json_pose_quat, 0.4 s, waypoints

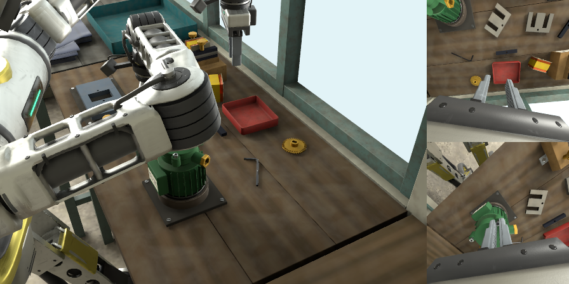R 289 137 161, 0 0 -100, 7 100 0, 8. L 474 321 216, 0 0 -100, 0 100 0, 34. Base. Camera 326 -605 679, 8 79 -60, 99 -12 -3
{"right": {"position": [0.289, 0.137, 0.161], "rotation": [0.001, 0.035, 0.999, -0.002], "gripper": 0.008}, "left": {"position": [0.474, 0.321, 0.216], "rotation": [0.001, 0.002, -1.000, 0.001], "gripper": 0.034}, "base": [0.000, 0.000, 0.000]}

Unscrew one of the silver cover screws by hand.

{"right": {"position": [0.289, 0.139, 0.162], "rotation": [-0.002, -0.431, 0.902, 0.000], "gripper": 0.000}}
